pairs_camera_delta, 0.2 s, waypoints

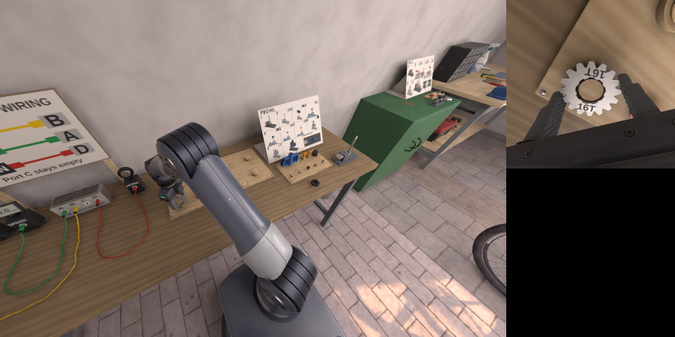R -340 144 768, 0 69 72, 17 -71 68, 68. Base. Camera 688, 0 -69 -72

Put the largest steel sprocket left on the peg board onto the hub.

position x=+11 y=-14 z=-16 rotation rx=+0.0 ry=-0.8 rz=-1.0 grip=-10 | base forward=+0 left=+0 turn_left=+0.0
